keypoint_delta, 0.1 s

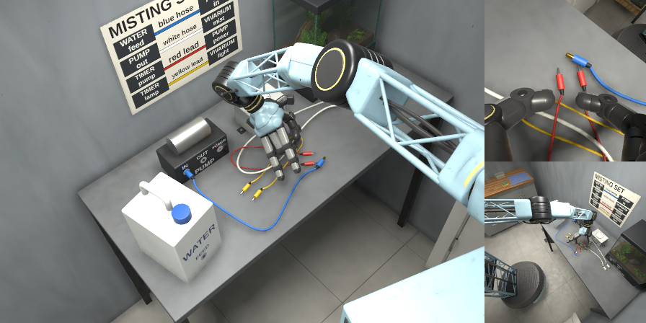R 75 1055 910, 62 76 -19, -20 -8 -98, 24, tips 0 -25 158, 30 125 157, 0 23 160, -30 122 159. Camera 1106, -6 78 63, 100 8 0

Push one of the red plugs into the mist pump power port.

R524522496499500501495500493t500500500i500499500m500500501r500503497
